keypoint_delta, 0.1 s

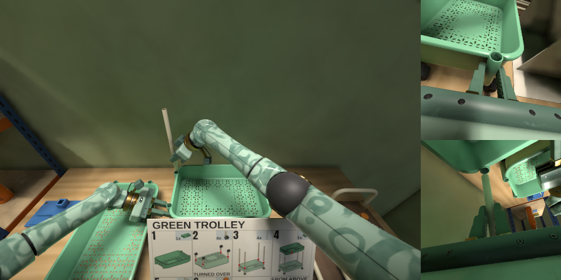R -145 448 461, -64 74 20, -29 0 -96, 14. L -155 572 308, 90 44 0, 0 0 -100, 21. Base. Head 0 38. Camera 1456, 0 61 79, 100 0 0

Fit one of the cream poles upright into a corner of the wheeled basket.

R497511499496499488504499514 L500501500500499521500499479 B500500500
